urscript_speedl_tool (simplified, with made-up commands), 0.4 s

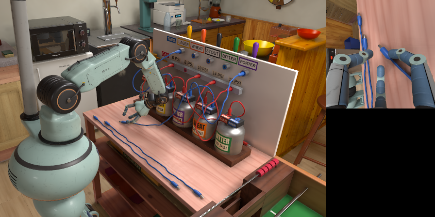R -180 799 1367, -75 64 14, 63 77 -11, 35, tips 0 -25 146, 23 13 146, -22 13 146. Base. Camera 844, 1 47 88, 100 -3 0

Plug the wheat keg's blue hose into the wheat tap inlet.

speedl(in_tool([-0.001, -0.002, 0.025, 0.00, 0.01, 0.02]), a=5)
rq_move(201)
set_thumb([0.000, 0.011, -0.001])
set_index([-0.010, -0.005, 0.000])
set_middle([0.009, -0.006, 0.000])
set_base([0.000, 0.000, 0.000])
